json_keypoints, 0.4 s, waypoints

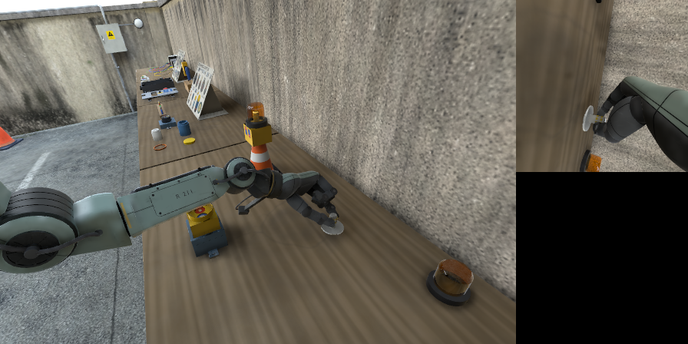R 800 163 62, 58 -58 -57, 71 71 0, 4, tips 19 38 148, 21 70 150, 8 53 84, -13 49 74. Base. Camera 559 -261 503, 14 84 -53, 97 -22 -9
{"arm": {"points": [730.6, 232.1, 130.4, 791.9, 154.4, 61.5, 808.8, 171.3, 61.6], "thumb": [19.3, 38.5, 147.9], "index": [21.5, 70.0, 149.9], "middle": [7.9, 52.7, 83.6], "ring": [-13.3, 48.6, 74.5]}, "base": [0.0, 0.0, 0.000]}

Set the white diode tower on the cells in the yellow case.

{"arm": {"points": [671.0, 247.4, 185.5, 734.2, 170.6, 117.7, 748.3, 184.8, 117.7], "thumb": [20.4, 49.4, 144.7], "index": [23.3, 58.7, 146.3], "middle": [7.9, 52.7, 78.3], "ring": [-13.3, 49.8, 70.1]}}
